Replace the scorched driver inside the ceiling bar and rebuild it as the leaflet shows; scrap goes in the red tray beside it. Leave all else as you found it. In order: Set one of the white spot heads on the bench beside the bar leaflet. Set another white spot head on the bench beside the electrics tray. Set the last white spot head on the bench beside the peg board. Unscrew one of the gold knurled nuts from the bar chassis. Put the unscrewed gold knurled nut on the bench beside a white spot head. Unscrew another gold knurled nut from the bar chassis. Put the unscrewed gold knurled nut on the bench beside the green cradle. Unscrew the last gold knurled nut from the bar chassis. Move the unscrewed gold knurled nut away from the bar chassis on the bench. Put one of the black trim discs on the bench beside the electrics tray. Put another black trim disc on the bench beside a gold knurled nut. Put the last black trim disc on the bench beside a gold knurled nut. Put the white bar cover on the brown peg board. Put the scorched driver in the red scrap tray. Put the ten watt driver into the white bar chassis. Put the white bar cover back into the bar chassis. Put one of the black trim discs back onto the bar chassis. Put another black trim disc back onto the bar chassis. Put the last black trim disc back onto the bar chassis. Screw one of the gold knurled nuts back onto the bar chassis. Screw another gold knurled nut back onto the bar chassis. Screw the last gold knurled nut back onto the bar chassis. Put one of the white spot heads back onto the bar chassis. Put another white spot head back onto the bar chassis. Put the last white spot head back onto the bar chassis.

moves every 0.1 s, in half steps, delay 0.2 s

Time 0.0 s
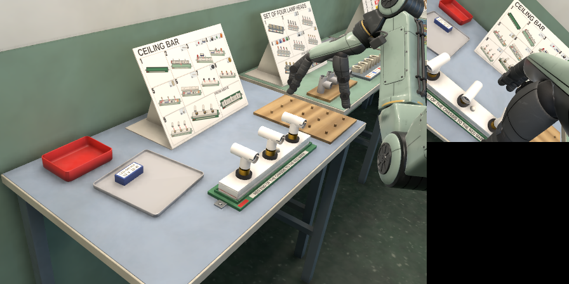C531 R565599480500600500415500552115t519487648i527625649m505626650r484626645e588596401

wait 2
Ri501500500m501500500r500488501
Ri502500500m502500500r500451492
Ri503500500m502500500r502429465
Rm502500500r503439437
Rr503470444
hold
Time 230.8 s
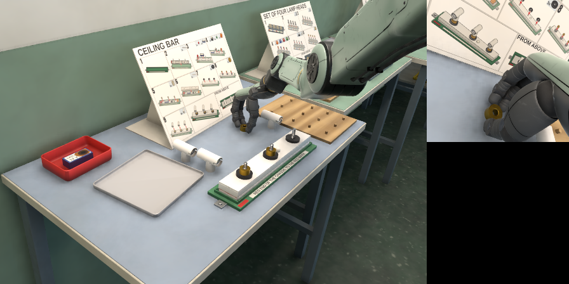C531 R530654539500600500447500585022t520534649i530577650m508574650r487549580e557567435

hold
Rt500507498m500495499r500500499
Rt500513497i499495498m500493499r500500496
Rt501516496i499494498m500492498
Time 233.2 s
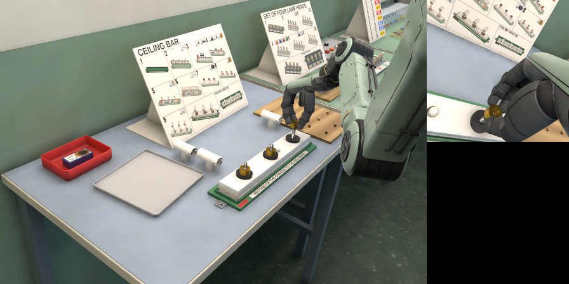C531 R562632508500600500447500585017t520536649i531573650m508573650r487551568e570591402

R500508500
R500516500
R501522498
R500524500
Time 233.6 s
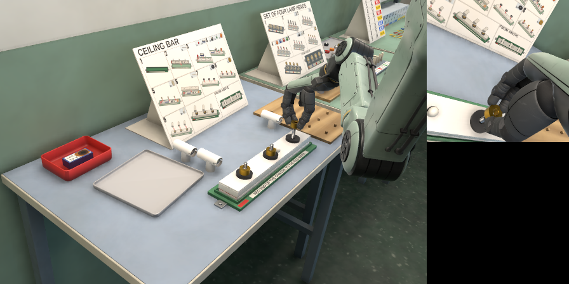C531 R562633508500600500447500585017t520536649i531573650m508573650r487551568e570591402

R500526500
R498526499m500492496r500501499
R499518497
hold
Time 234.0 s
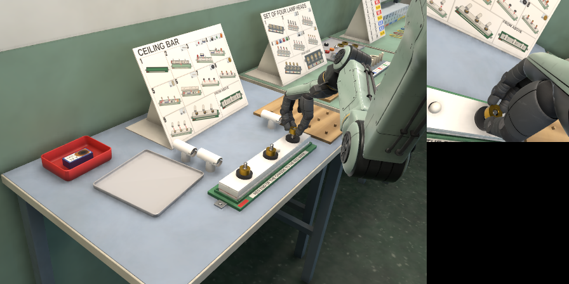C531 R562638508500600500447500585017t520536649i531573650m508573650r487551568e570591401

hold
R500502500t500506498i499497499m500496498
Rt500499500i500499500m500499500
Ri500501500m500501500
Ri500501500
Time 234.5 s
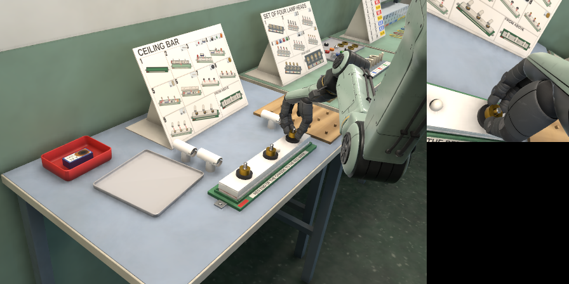C531 R562640508500600500447500585017t520536649i531573650m508573649r487552567e570592401

Rt500499500i500501500m500501500
R496500498i500502500m500501500
R478500501t500495500i500506500m500506500r500500501
R461500497i500507500m500508500r500498506
R481500475t500497500i500505500m500506500
R514500460t499500500m500502500r500499506
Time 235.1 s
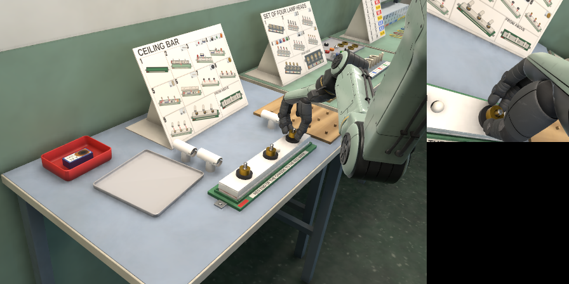C531 R560641508500600500447500585025t520532649i531576650m508576650r487552567e569592400

R553500491t499502500r500499506
R571500533r500499506
R538502551m500493499r500499505
R486502544i499495499
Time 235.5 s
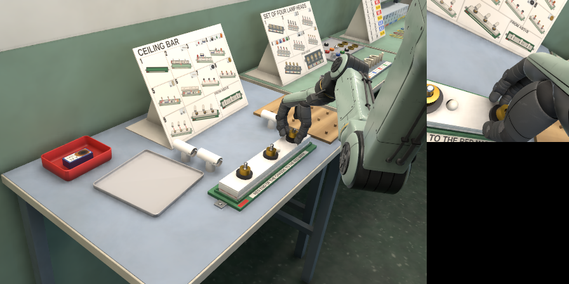C531 R560641503500600500447499585034t520530649i531581650m508586651r487550574e569593397

R449500509i499496499m500499500
R438498471501500498500
R466498449t504502500
R508498451t506505499
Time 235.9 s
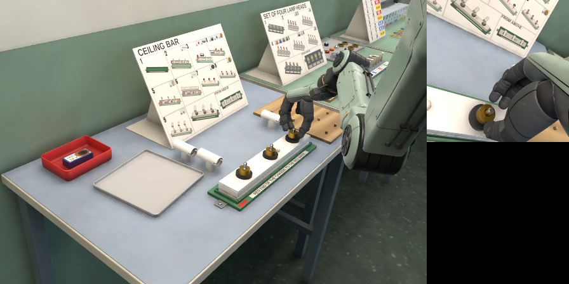C531 R562641512500600500447500585032t516529649i531581650m508580650r487549579e570590404

R551500491t502502499i500501500
R570502535t500501500
R538504551t499499500
R489504543i499496500
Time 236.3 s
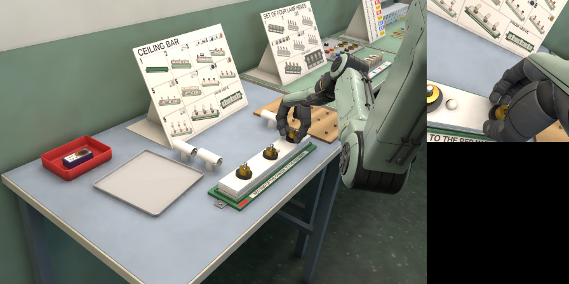C531 R562640504500600501446499584032t521532648i531580650m509587651r487549580e569593397

R449500509i500497500
R438498471
R466498449t503503500
R508498451t504506500
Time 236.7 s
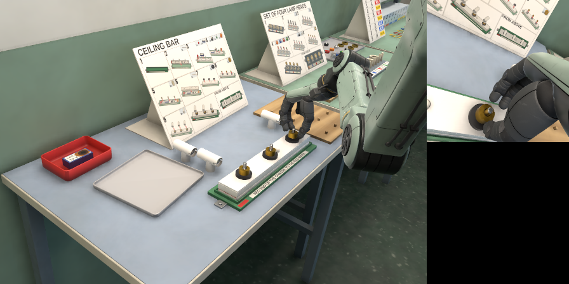C531 R562641512500600499447500585033t517529649i531581650m508581650r487549580e570590404

R551500491t501502500
R571502533
R538504551
R486502544
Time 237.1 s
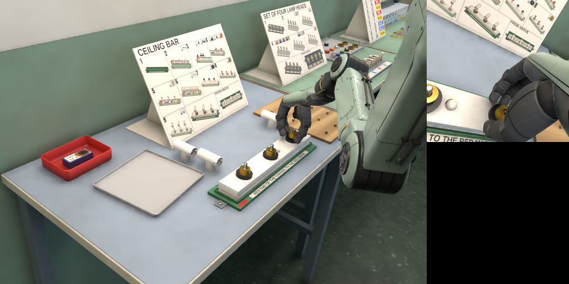C531 R562640504500600501447499585032t520532649i531580650m509586651r487549580e569593397

R447498509
R439498469
R466498449
R508500451t504505500
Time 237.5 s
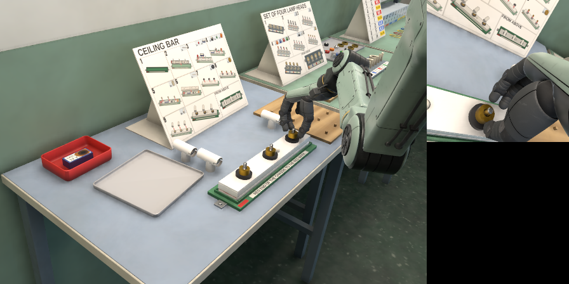C531 R564641512500600499447500585030t519531649i531581650m508581650r487549580e570590404

R551502491t501501500
R571504533
R538504551m499493498
R486500544
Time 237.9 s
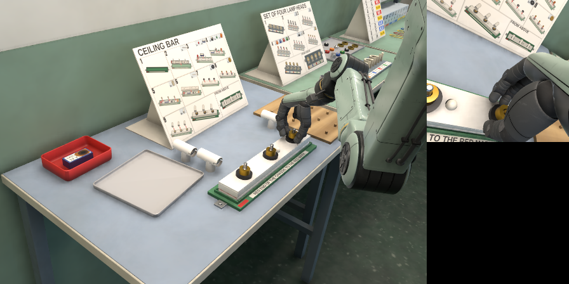C531 R562641504500600501447499584032t520532649i531580650m509587651r487549580e569593397

R447498509m500499500
R439498469m500501501
R467498447
R508500451t504506499
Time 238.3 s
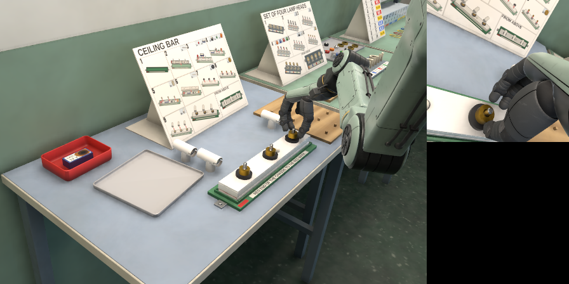C531 R562641512500600500447500585032t516529649i531581650m508580649r487549580e570590404

R551502491t501502500
R571502533m500497499
R538504551m499492498
R488504545i498495499
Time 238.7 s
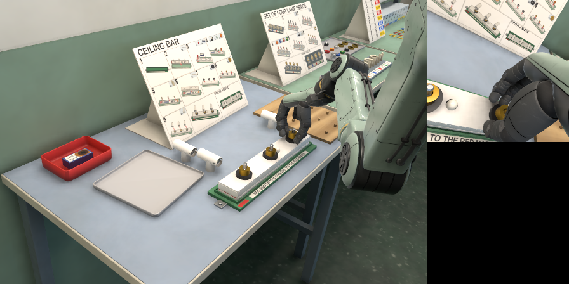C531 R561641504500600501446499584033t520532648i531580650m509588652r487549580e569593397

R449500509m500499500
R439498469m500501500
R465498446
R508498451
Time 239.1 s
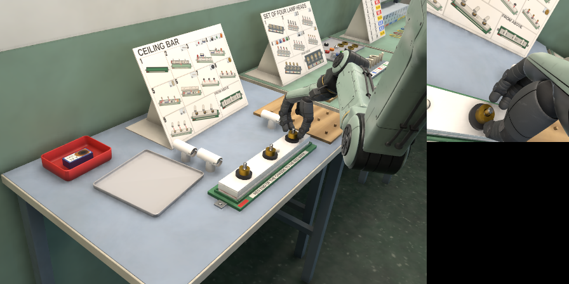C531 R562641512500600499447500585032t516529649i531580650m508580650r487549580e570590404

R553502491
R572502536
R538504551m500492498
R491504542
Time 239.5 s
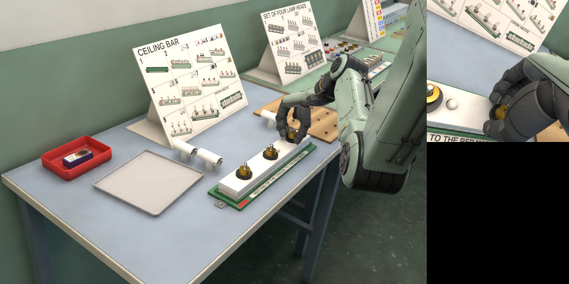C531 R562641504500600501446499584033t520532649i530580650m509587651r487549580e569593397

R471500506m500499500
R475496473
R486496474
hold
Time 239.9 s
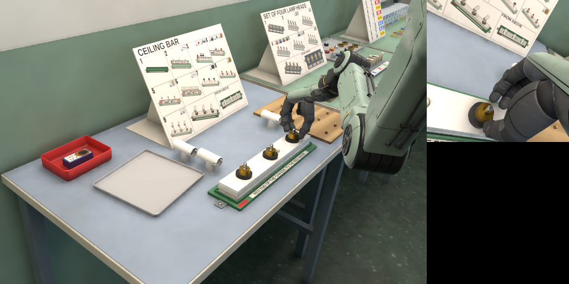C531 R564642511500600499447500585029t519532649i530580650m508580649r487549580e570590404

hold
hold
hold
hold
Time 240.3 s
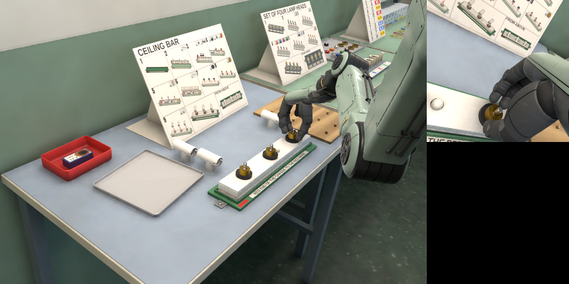C531 R562641508500600500447500585029t520532649i530580650m508580650r487549580e570592400

hold
hold
R500500500
hold
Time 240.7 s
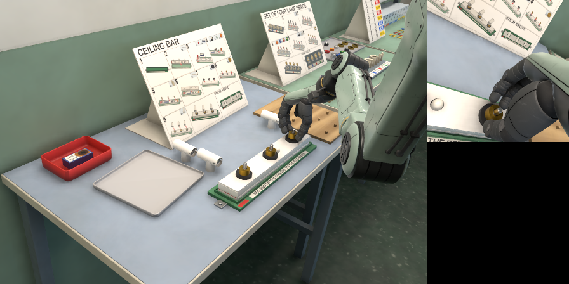C531 R562641508500600500447500585029t520532649i530580650m508580650r487549580e570592401

hold
R478498499
R462500496
R481500475
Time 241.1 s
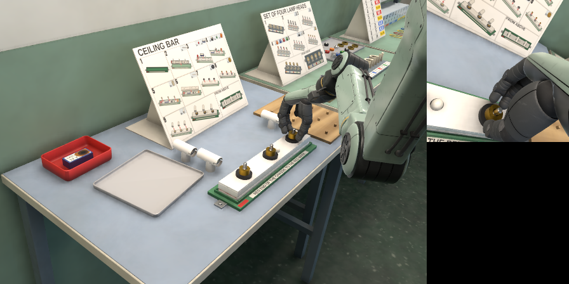C531 R562641508500600500447500585029t520532649i530580650m508580650r487549580e570592400

R514498460
R553500490
R571500533
R538504551
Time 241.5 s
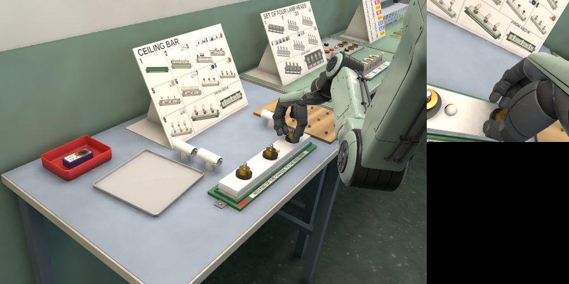C531 R559641503500600500447500585030t520532649i530580650m508583650r487549580e568594395

R487504547m500497499
R449500509
R439496469
R465498446m500501500
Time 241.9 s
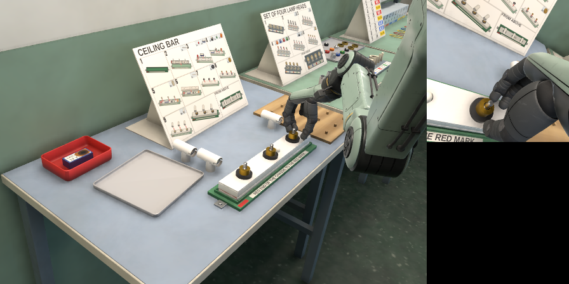C531 R565641512499600500447500585030t520532649i530581650m508581650r487549580e571590404

R508500451
R552502493
R572502536m500497500
R538504551m499492499
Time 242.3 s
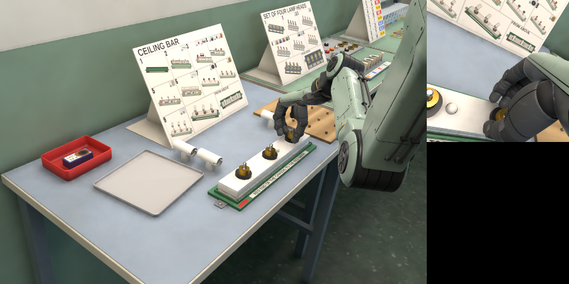C531 R558641504500600500447500585030t520531649i530580650m508581650r487549580e568594395

R487504542
R450500508m500499500
R438498471m500501500
R465498448
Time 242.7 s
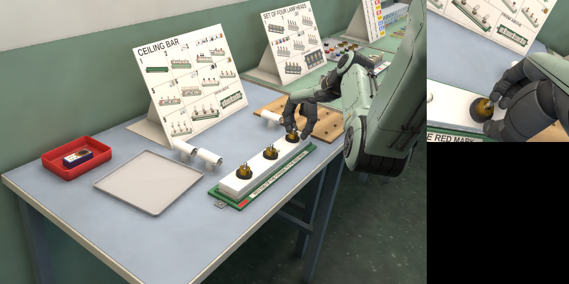C531 R565641512499600500447500585029t520532649i530581650m508580650r487549580e571590404

R508498451
R553502491
R572502536
R538504551m499493498
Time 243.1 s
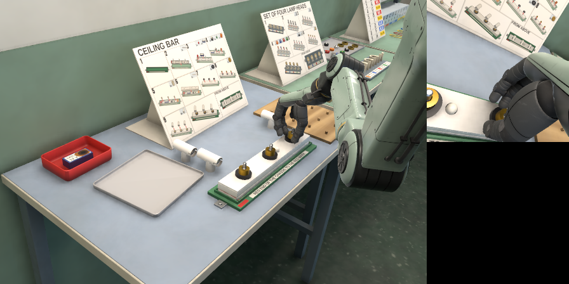C531 R559641503500600500447500585031t520532649i530580650m508583650r487549580e568594395

R487504542
R450500508m500499500
R439498469
R466498449
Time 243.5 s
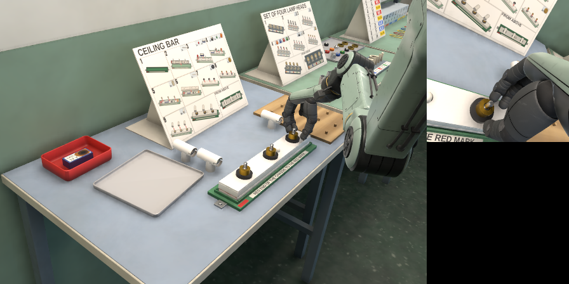C531 R565642512500600500447500585030t520532649i530581650m508581649r487549580e571590404

R508498451
R551502491
R571502533
R541504550m499493498
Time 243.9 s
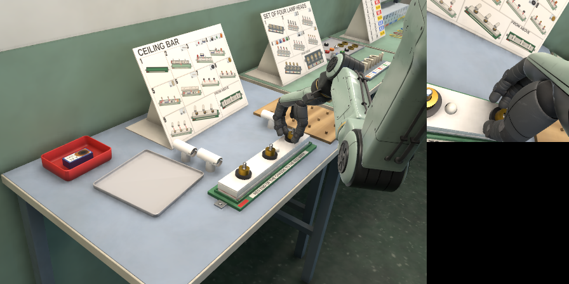C531 R559641503500600500447500585031t520532649i530580650m508583651r487549580e568594395

R488504545
R449500509
R439498469
R465498448m500501500
